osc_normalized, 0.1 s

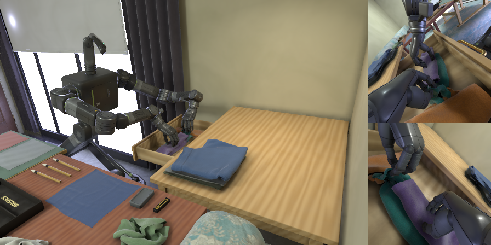R 511 111 708, 1 0 -100, 98 18 1, 30, tips 15 24 124, 21 70 126, 4 70 125, -13 70 122, -28 72 109. L 530 269 731, 0 -5 -100, -4 100 -5, 0, tips 18 -51 118, 30 -56 124, 4 -55 123, -13 -54 122, -27 -55 110. Base. Camera 1313 -963 1413, -50 77 -40, 85 52 -7

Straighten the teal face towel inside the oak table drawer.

[0.000, 0.000, 0.000, 0.000, 0.000, 0.000, 0.35, 0.000, 0.000, 0.000, 0.000, 0.000, 0.000, 0.000, 0.000, 0.000, 0.000, 0.000, 0.000, 0.000, 0.000, 0.000, 0.000, 0.000, 0.000, 0.000, 0.000, 0.000, 1.00, 0.000, 0.000, 0.000, 0.000, 0.000, 0.000, 0.003, 0.008, 0.000, 0.000, 0.007, 0.000, 0.000, 0.000, 0.000, 0.000, 0.000, 0.000]
